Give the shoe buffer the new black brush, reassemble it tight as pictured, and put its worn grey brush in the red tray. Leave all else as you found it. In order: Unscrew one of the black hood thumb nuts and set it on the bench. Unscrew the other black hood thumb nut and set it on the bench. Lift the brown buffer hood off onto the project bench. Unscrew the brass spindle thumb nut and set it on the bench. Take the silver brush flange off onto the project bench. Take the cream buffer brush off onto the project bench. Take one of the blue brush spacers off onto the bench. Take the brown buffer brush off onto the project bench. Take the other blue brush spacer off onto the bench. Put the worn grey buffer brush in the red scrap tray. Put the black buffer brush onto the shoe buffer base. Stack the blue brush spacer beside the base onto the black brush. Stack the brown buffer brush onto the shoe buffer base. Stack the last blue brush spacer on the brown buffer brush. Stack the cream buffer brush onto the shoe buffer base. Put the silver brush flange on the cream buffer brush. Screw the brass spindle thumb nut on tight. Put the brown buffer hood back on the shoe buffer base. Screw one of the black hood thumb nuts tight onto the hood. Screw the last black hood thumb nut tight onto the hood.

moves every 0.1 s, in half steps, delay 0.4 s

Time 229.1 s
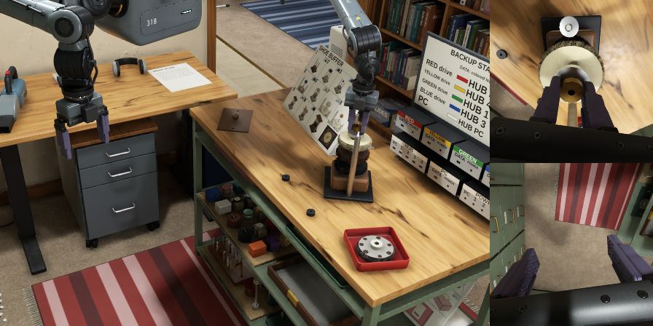C532 R415673539500600500566500575094e349583562 L597714648500600500591500457031e567606705

L502504502500618498500e500504502
L502504502500618500500e500506500
L502504502500620500500
L502504502498620498500e500496502
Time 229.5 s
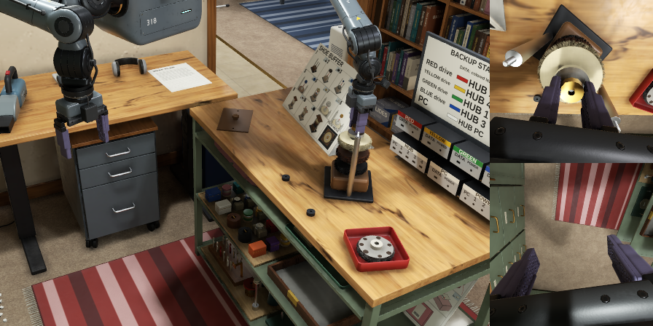C532 R415673539500600500566500575094e349583562 L597714648499600500523500403031e567606705

L502504502498620500500e503506508
L502504502500618500500e500508502
L502504502500618500500e500502498
L502504502500620500500e502502502
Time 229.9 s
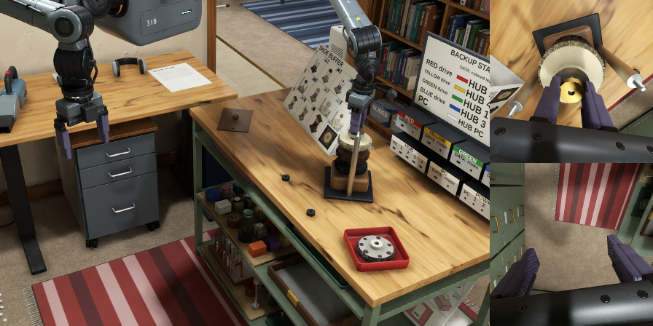C532 R415673539500600500566500575094e349583562 L597714648500600500438500421031e567606704

L502504502500618500500e502502502
L502504502500614500510e502500502
L500504502500594500500
L500504502500568500500
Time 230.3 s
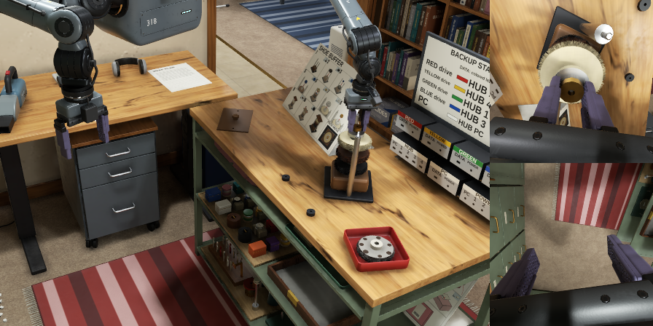C532 R415673539500600500566500575094e349583562 L597714648500600500400500499031e567606705

L500504502500536500500
L500504502500512500500
hold
hold
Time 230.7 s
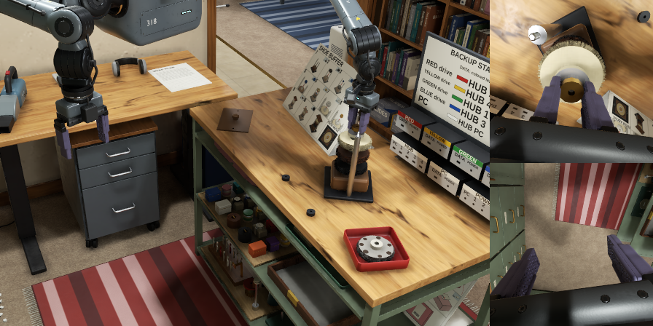C532 R415673539500600500566500575094e349583562 L597714648500600500431500573031e567606704

hold
hold
L500500500500450500500
L500500500500400500500
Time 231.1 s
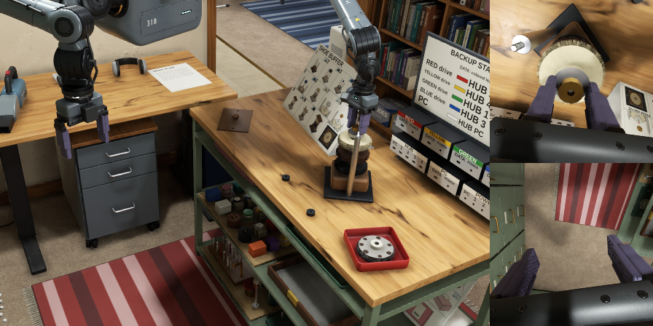C532 R415673539500600500566500575094e349583562 L597715649500600500444500583041e567605704

L500500500500384500500
L502500500500384500500
L502500500500382500500
L500500500500382500500
L500500500500382500500
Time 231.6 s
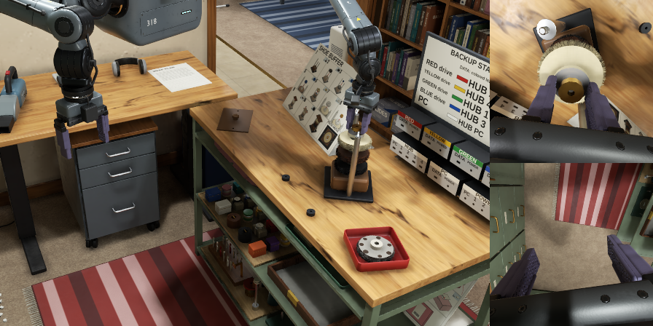C532 R415673539500600500566500575094e349583562 L597714649500600500412500547041e567607705

L500500500500382500500e501514504
L500500500500384500500
L500500498500384500500
L498500500502382500500
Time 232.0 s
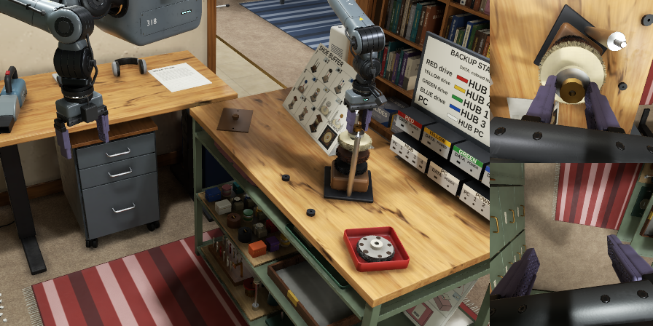C532 R415673539500600500566500575094e349583562 L598714649500600500408500460041e567613708

L500498500500382500500
L500500500500382500500e499504504
L500502502500382500500e502496498
L500498498500384500500e501496496
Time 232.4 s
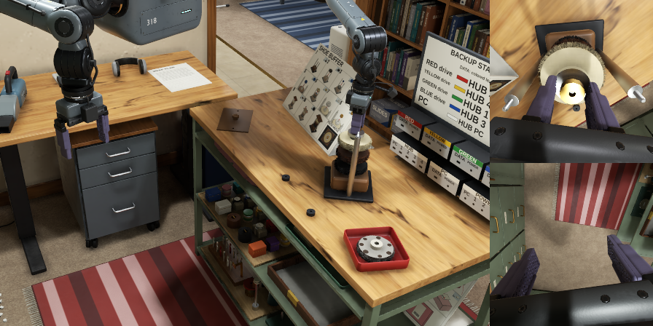C532 R415673539500600500566500575094e349583562 L598714649500600500474500404041e567617709

L500498500500384500500e500498500
L500500500500382500500e500502500
L500500500500382500500e501498496
L500500500500382502500
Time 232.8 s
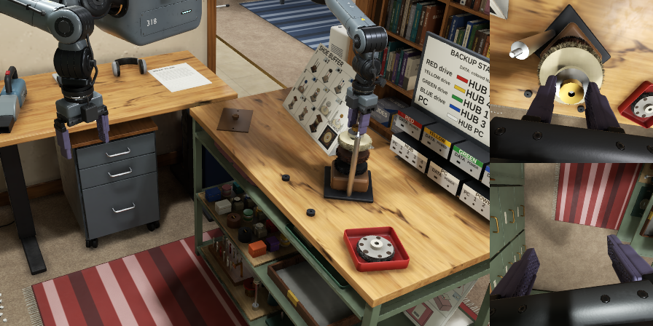C532 R415673539500600500566500575094e349583562 L598714649500600500559500419041e567619710

L500498500500384500500e500500500
L500500502500382500500e502496498
L500500500500382500500e498496502
L500500500500382500500e500502500
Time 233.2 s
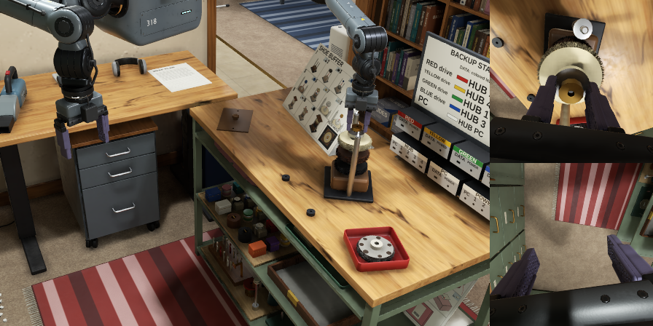C532 R415673539500600500566500575094e349583562 L597714648500600500600500496041e567619710

L500500500500388500460
L500500500500408500500
L500500500500434500500
L500500500500464500500
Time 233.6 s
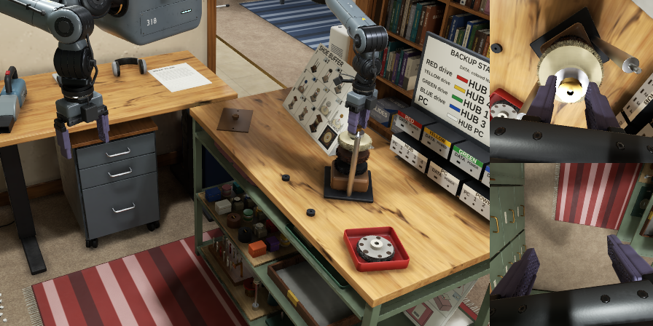C532 R415673539500600500566500575094e349583562 L598714649500600500565500576041e567619710

hold
hold
hold
hold
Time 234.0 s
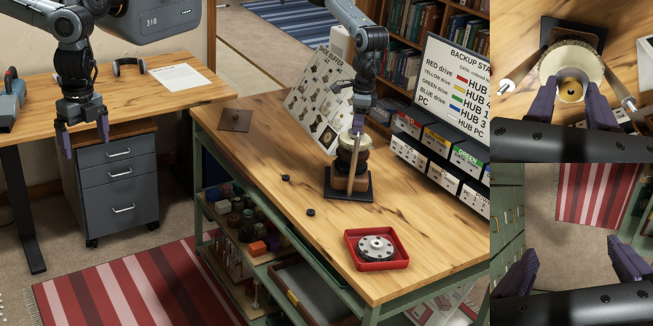C532 R415673539500600500566500575094e349583562 L598714648500600500510500600033e567621710

hold
L500500502500550500500e500486502
L500502502500600500500
L500502502500616500500
L500502502500618500500e501478496
L500502502500620500500
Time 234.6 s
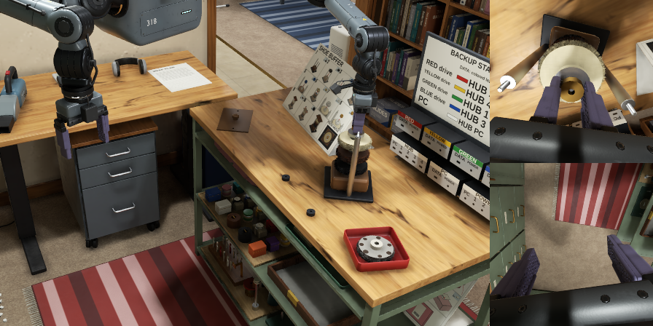C532 R415673539500600500566500575094e349583562 L598714648500600500513500599030e567622710

L500502502500620500500
L501502504500618500500
L501502504500618500500e501476492
L501502504502618500500
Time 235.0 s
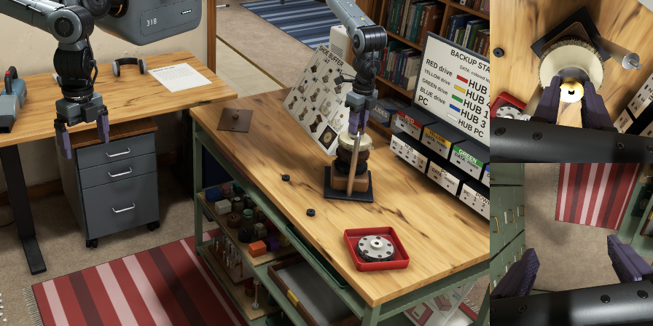C532 R415673539500600500566500575094e349583562 L597714648500600500584500554030e567617709

L503502504502618498500
L503500504500620498500
L503502504500620498500e498470488
L502502502500618498500e498474488
